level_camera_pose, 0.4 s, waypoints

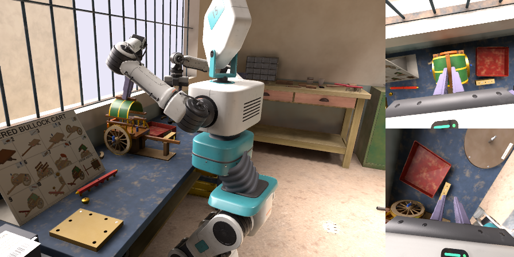R -80 346 1464, 0 100 0, 100 0 -8, 26. L -307 264 1282, -25 96 9, 34 0 94, 12. Base. Camera 1334, 1 31 95, 100 -4 0
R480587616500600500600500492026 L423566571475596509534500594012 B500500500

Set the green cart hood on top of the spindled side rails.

L424567570476597509534500594000
